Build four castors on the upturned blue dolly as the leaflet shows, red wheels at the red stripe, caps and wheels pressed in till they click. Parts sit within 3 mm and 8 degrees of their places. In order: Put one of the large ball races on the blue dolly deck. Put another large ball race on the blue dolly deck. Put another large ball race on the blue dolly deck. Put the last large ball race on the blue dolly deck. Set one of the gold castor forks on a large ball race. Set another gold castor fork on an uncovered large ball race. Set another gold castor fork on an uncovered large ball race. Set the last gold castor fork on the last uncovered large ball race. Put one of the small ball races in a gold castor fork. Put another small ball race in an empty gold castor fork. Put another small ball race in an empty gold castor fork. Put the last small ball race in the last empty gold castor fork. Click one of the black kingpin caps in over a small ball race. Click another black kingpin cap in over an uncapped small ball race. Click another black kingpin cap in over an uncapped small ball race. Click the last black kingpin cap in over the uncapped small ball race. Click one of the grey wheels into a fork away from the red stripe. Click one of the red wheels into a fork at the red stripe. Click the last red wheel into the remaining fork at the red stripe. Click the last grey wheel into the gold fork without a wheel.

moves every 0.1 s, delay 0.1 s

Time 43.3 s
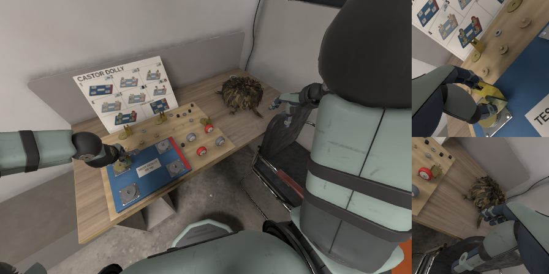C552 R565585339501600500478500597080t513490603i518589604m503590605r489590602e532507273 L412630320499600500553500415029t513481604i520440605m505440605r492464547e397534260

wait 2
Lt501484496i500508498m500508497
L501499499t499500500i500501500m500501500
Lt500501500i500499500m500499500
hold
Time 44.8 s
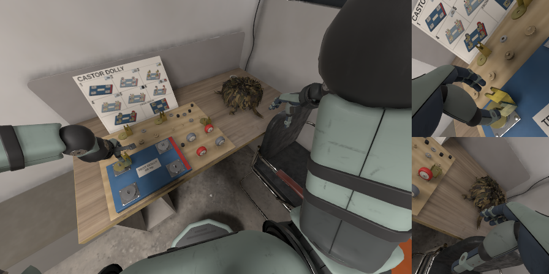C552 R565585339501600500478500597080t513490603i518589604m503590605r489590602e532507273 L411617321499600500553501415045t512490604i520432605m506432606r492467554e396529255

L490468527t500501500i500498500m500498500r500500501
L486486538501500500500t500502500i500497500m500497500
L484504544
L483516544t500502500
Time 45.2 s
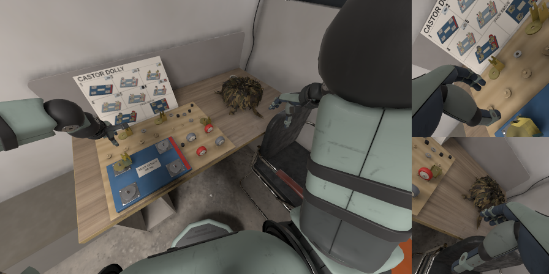C552 R564585339501600500478500597080t513490603i518589604m503590605r489590602e531507274 L406610334499600500553501415048t512491604i520430605m506430606r492467555e399528256

L484520543500499499500
L484522542
L485522541
L486520538
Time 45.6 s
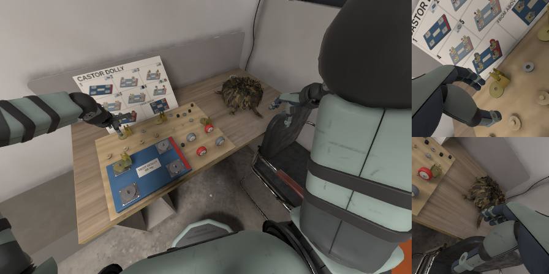C552 R565585339501600500478500597080t513490603i518589604m503590605r489590602e532507273 L400619353500600499554499416050t512492604i520429605m506430606r492467555e403536269

L488518533
L491513525
L494508517502500500500
L497503508
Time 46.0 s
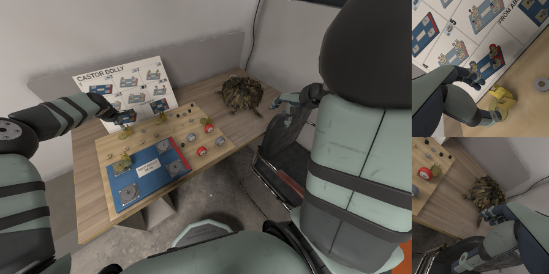C552 R565585338501600500478500597080t513490603i518589604m503590605r489590602e532507273 L395626366500600499554499416050t512492604i520429605m506429606r492467555e410548280

L499501501
hold
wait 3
L500499498
L499499498
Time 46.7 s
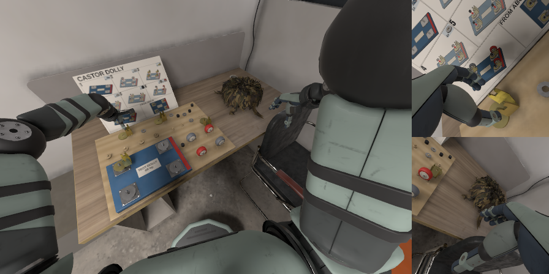C552 R565585338501600500478500597080t513490603i518589604m503590605r489590602e532507273 L394627367500600501554500416050t512492604i520429605m506430606r492467555e410550282

hold
hold
hold
L501502499500499500500t500497500i500503500m500503500
L501505499t501492500i500504500m500504499
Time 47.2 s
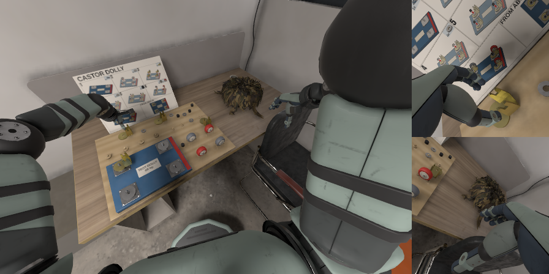C552 R565585338501600500478500597080t513490603i518589604m503590605r489590602e532507273 L394627367500600501554500416050t512492604i520430605m506430606r492467555e410550282

L501509499499499500500t500499500i500501500m500501500
L501513499t500496500i500502500m500502500
L501516499t500501500i500501500m500501500
L500516499t500499500
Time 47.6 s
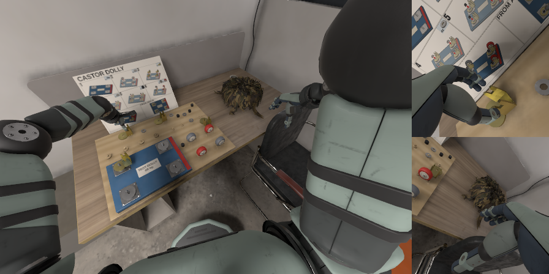C552 R565585338501600500478500597080t513490603i518589604m503590605r489590602e532507273 L394631367501600500555499417043t513488605i520432605m506432605r492467555e411552283

L500514498t500496500i500504500m500504500
L500510498t500493500i500508500m500508500
L500505499t500490500i500510500m500510500
Lt500489500i500511500m500511500
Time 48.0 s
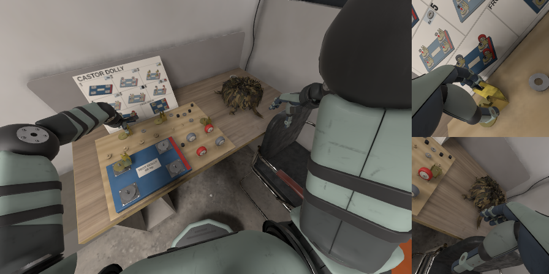C552 R565585338501600500478500597080t513490603i518589604m503590605r489590602e532507273 L394637367500600500555499417035t513484605i520437605m506437605r492467555e411556284

Lt500494499i500502500m500502499
L501500498t501482495i499506498m499506497r500499498
Lt503470489i498512496m499512494r500500497
Lt503469488i498514495m499514494
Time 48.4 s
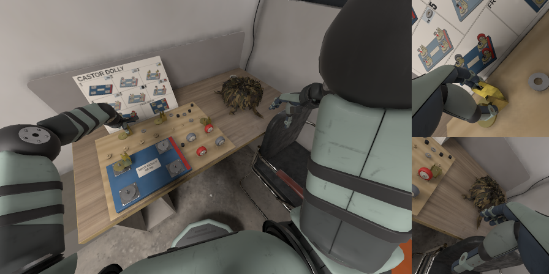C552 R565585338501600500478500597080t513490603i518589604m503590605r489590602e532507273 L394637367500600500555499417030t513482605i520439606m505439605r492466554e411556284

Lt503469488i498517495m499517494r500500498
L500498499r500500498
L501489499r500500498
L504481497r500500498
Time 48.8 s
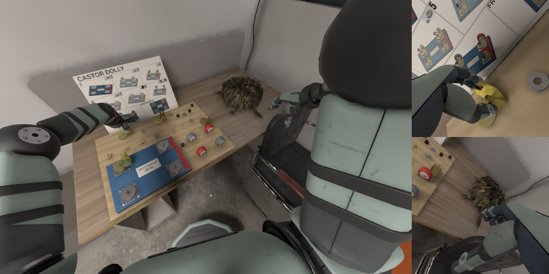C552 R565585338501600500478500597080t513490603i518589604m503590605r489590602e532507273 L394636367500600500555499417029t513481604i519440605m505440605r492466551e411555284

L517479488
L531483479r500499498e496479490
L541486474
L544489472
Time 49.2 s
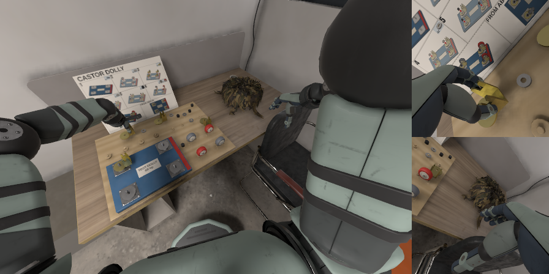C552 R565585338501600500478500597080t513490603i518589604m503590605r489590602e532507273 L403630361500600500555500417029t513481604i519440605m505440605r492466549e410548281

L545491471
L546492471r500499499
L546491471
L545491471
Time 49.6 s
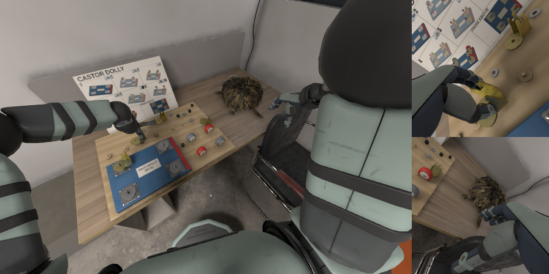C552 R565585338501600500478500597080t513490603i518589604m503590605r489590602e532507273 L423626349500600500555500416029t513481604i519440605m505440605r492465548e412540278

L545491472
L545492471
L545492471
L545492471500501500500
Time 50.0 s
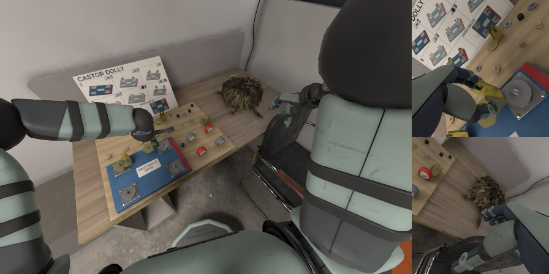C552 R565585339501600500478500597080t513490603i518589604m503590605r489590602e531507273 L445622336500600500555500416029t513481604i519440605m505440605r492465547e424532278

L546491472
L545492472e533493503
L542495473e537492500
L537498476e539490496
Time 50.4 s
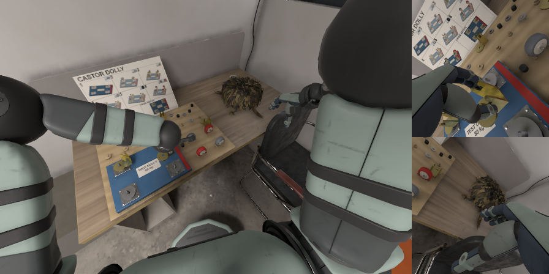C552 R564585339501600500478500597080t513490603i518589604m503590605r489590602e531507273 L462620325500600500554500416029t513481604i519440605m505440605r492465547e434528279

L527502482e530495497
L516505488
L507504494
hold
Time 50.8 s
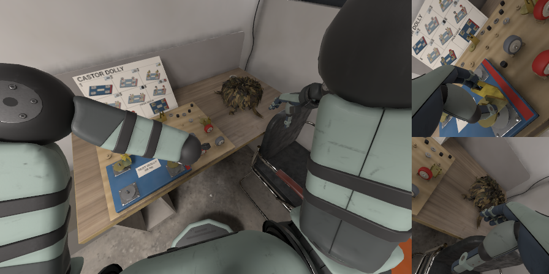C552 R564585339500600500478500597080t513490603i518589604m503590605r489590602e531507273 L472621319500600500554500416029t513481604i519440605m505440605r492465547e446526278

hold
hold
L500503499499501501500
L501507500498501502500
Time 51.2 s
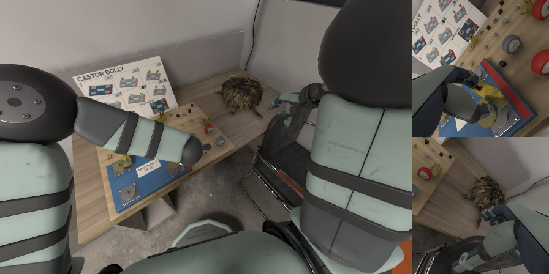C552 R564585339501600500478500597080t513490603i518589604m503590605r489590602e531507273 L472621319500600500554500416029t513481604i519440605m505440605r492465547e447526278

L500509500
L500509499
L499510498
L498511498
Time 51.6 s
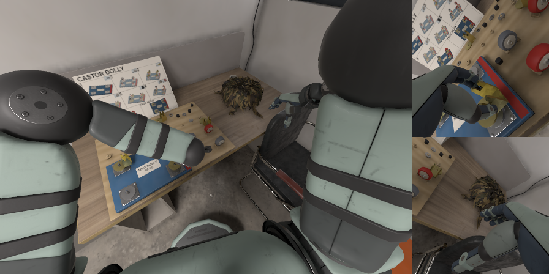C552 R564585339500600500478500597080t513490603i518589604m503590605r489590602e531507273 L472626319498600498553499415029t513481604i519440605m505440605r492465547e450529280

L498510498
L499507498
L499503498
hold
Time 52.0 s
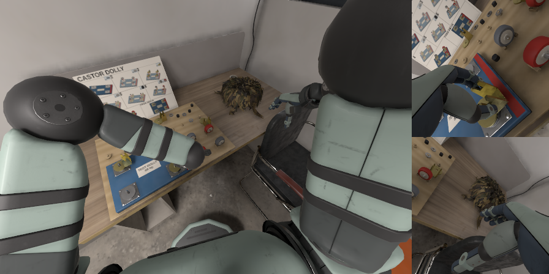C552 R564585339500600500478500597080t513490603i518589604m503590605r489590602e531507273 L472630318499600498553499415029t513481604i519440605m505440605r492465547e450531282

Lt502469488r500499499
hold
hold
hold
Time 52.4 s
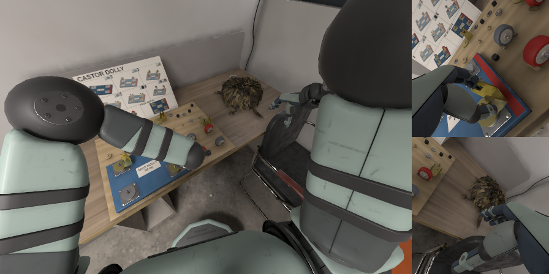C552 R564585339500600500478500597080t513490603i518589604m503590605r489590602e531507273 L472630318499600498553499415029t512481604i519440605m505439605r492464546e450531282

L499499499
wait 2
L499500499t501484496i499509498m500509497
L499500499500501500500t499500500i500501500m500501500
L499499499t500501500i500499500m500499500
hold
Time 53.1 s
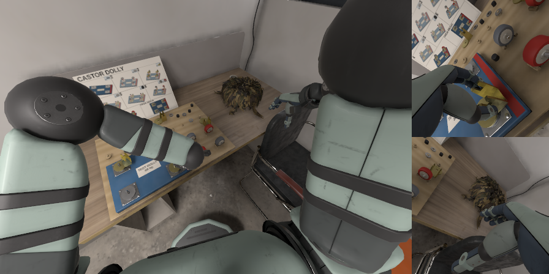C552 R564585339500600500478500597080t513490603i518589604m503590605r489590602e531507273 L472630318499600498553499415033t512484605i519439605m505439606r492464546e450531282

Lt500499500i500499500m500499500
Lt500500499i500499500m500499500
Lt500504500i500495500m500495500
L499498499t500508500i500492500m500493500r500501504
L499493499t500506500i500494500m500495500
L500485499t500502500i500498500m500499500r500501504
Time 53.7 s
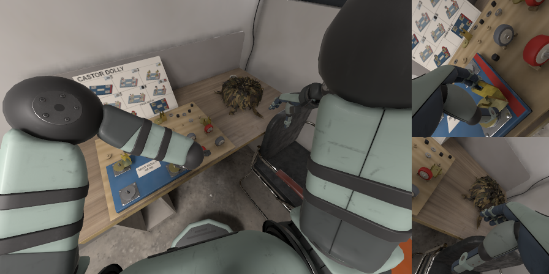C552 R564585339500600500478500597080t513490603i518589604m503590605r489590602e531507273 L472630318498600498553499415041t512487605i519433605m505433606r492464547e450531282

L500476499i500501500r500501504
L500470499501499499500r500501504
L499469499r500501504
L499471498501500499500
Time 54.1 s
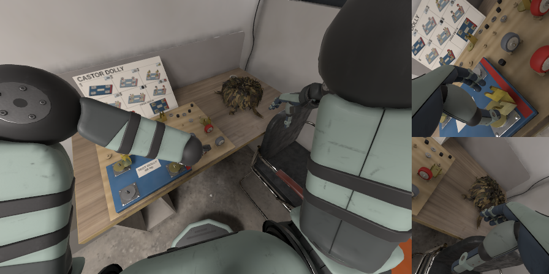C552 R564585339500600500478500597080t513490603i518589604m503590605r489590602e531507273 L472620319499600499553500415045t512490605i519432605m505432606r492466553e447525277

L499477498
L499485499501500499500
L500492500
L500497499
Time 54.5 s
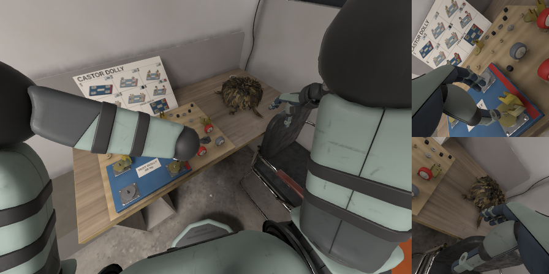C552 R564585339500600500478500597080t513490603i518589604m503590605r489590602e531507273 L472611319500600500553500415045t512490605i519432605m505432606r492466555e444520272

hold
hold
B500499503
B501497511
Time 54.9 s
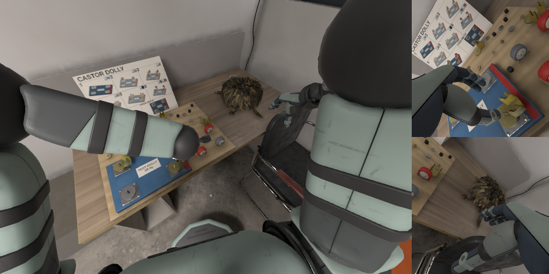C552 R564585339500600500478500597080t513490603i518589604m503590605r489590602e531507273 L472610318500600500553500415045t512490605i519432605m505432606r492466555e444519272

B502494523
B503491536
B504488547
B505485557
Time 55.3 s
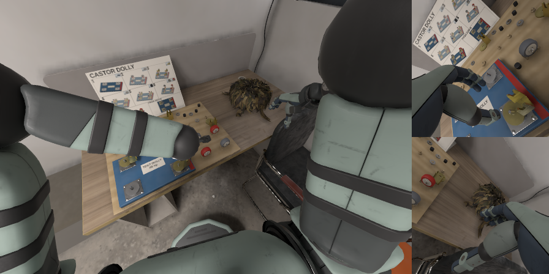C552 R564585339500600500478500597080t513490603i518589604m503590605r489590602e531507273 L472610319500600500553500415045t512490605i519432605m505432606r492466555e444519272

B506483565
B506482571
B506482575
B507481578
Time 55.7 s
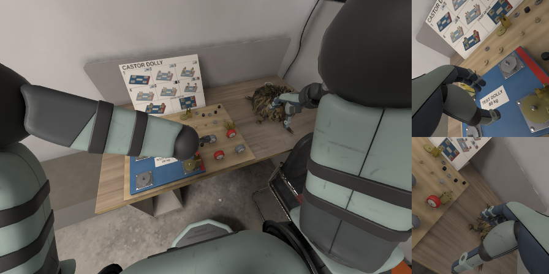C552 R564585339500600500478500597080t513490603i518589604m503590605r489590602e531507273 L472610318500600500553500415045t512490605i519432605m505432606r492466555e444519272

B507480578
B507481575
B506482570
B506484564
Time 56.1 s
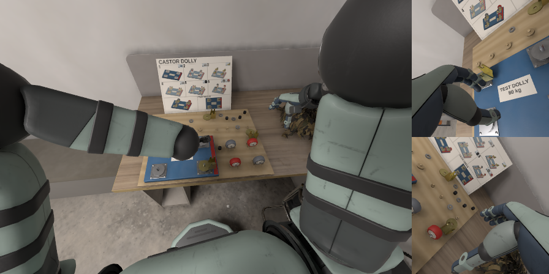C552 R564585339500600500478500597080t513490603i518589604m503590605r489590602e531507273 L472610318500600500553500415045t512490605i519432605m505432606r492466555e444519272

B505486556
B504488546
B503491535
B502494524
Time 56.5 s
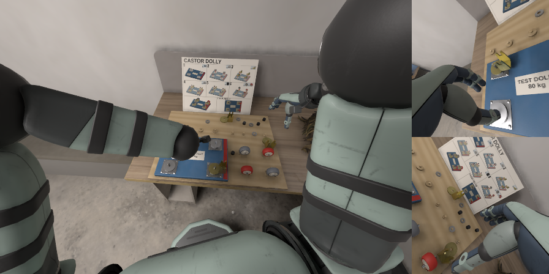C552 R564585339501600500478500597080t513490603i518589604m503590605r489590602e531507272 L472610318500600500553500415045t512490605i519432605m505432606r492466555e444519272

B501497511
hold
hold
B500500500
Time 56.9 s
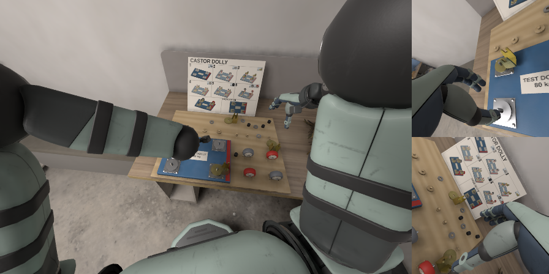C552 R564585339501600500478500597080t513490603i518589604m503590605r489590602e531507273 L472610318500600500553500415045t512490605i519432605m505432606r492466555e444519272

Rr500496501
Ri501500500m501500500r500476499
Ri502500500r501450481
Rm502500500r502451459
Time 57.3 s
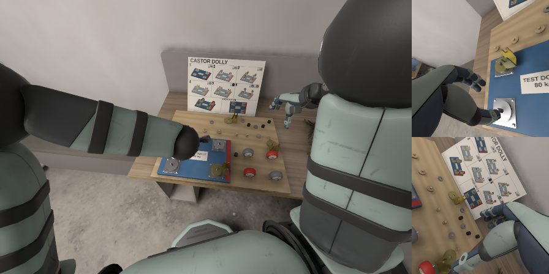C552 R564585339500600500478500597080t513490603i519589604m504590605r489562600e531507273 L472610318500600500553500415045t512490605i519432605m505432606r492466555e444519272

Rr502472456
hold
hold
hold
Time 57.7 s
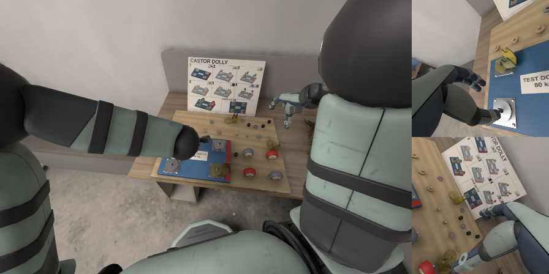C552 R564585339500600500478500597080t513489603i520589604m505590605r491534557e531507273 L472610318500600500553500415045t512490605i519432605m505432606r492466555e444519272

R496505505500501500500t500503501i500495501m500497500 L491496496
R493511513500502500500t500506501i500491501m500494500 L480492494500501500500
R489517522500504500500t500509501i500489501m500491500 L469489492500502500500
R485522529500505500500t500510500i500489500m500490500 L460486489500502500500
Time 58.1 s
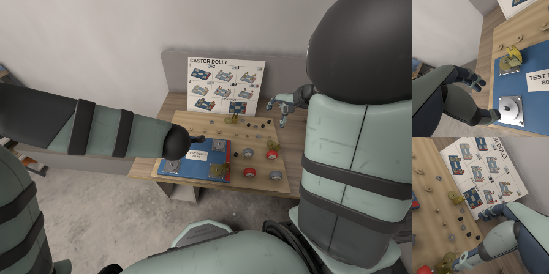C552 R563589343500600500480500598077t513494604i520582605m505585605r491534556e530509276 L466608317500600501552500415045t512490605i519432605m505432606r492466555e440518270

R484526533500506499500t500510500i500491500m500489500 L455483487500503500500
R483529535501508499500t500505500i500496500m500494500e495517523 L453482486500504500500
R483529536501509500500t500505500i500497500m500495500e503513520 L452482486500504500500e445502466
R484528536501509500500t500504500i500499500m500499500e501517522 L452482486500504500500e446508463
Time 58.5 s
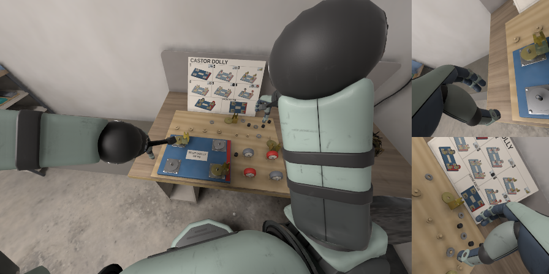C552 R556601358501600500490500599056t513504604i520572606m505574605r491534556e528516286 L447601312500600501548501412045t512490605i519432605m505432606r492466555e421514259

R484528536501509500500t500514500i500494500m500494500r500500498 L452482486500504500500e450512459
R483529537501509500500t500502500i500499500m500498500r501500500 L452482486499504500500e454517458
R483529537501509500500t500507500i500496500m500495500r500500499 L453481487500503500500e458522458
R484529536501508500500t500496500i500502500m500501500r500500501 L454482487500503501500e464526460
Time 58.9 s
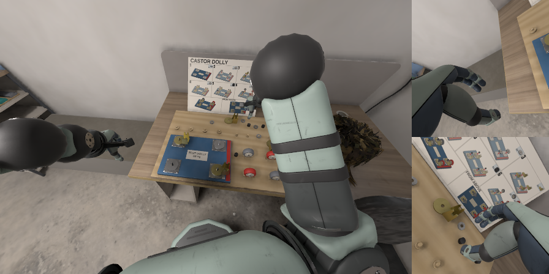C552 R549613374500600500503500600045t513512605i520569606m505570605r492534555e527525296 L426593307501600501543500410045t512490605i519432605m505432606r492466555e399520241

R486527533501507500500m500501500 L457483488500503501500
R488523529501506500500 L462484489500503501500
R491517522 L471488491
R494512515500502500500 L481492494
